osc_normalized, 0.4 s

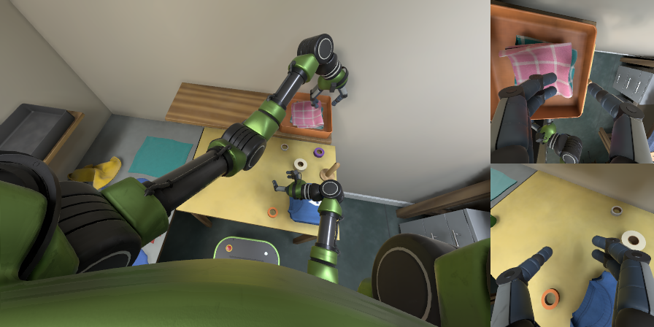R 441 -117 171, 61 43 -67, 57 -82 0, 59, tips 0 -39 146, 12 38 147, -12 37 147. L 670 -230 425, 12 -18 -98, -3 -98 17, 46, tips 0 32 145, 12 -31 146, -12 -31 147. Base. Camera 97 6 957, 45 6 -89, 13 -99 0

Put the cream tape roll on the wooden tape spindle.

[0.000, 0.000, 0.000, 0.000, 0.000, 0.000, 0.06, 0.000, 0.000, 0.000, 0.000, 0.000, 0.000, 0.000, 0.000, 0.000, -0.011, 0.030, 0.072, 0.007, -0.006, 0.008, 0.25, 0.000, 0.000, 0.000, 0.000, 0.000, 0.000, 0.000, 0.000, 0.000, 0.000, 0.000, 0.000]
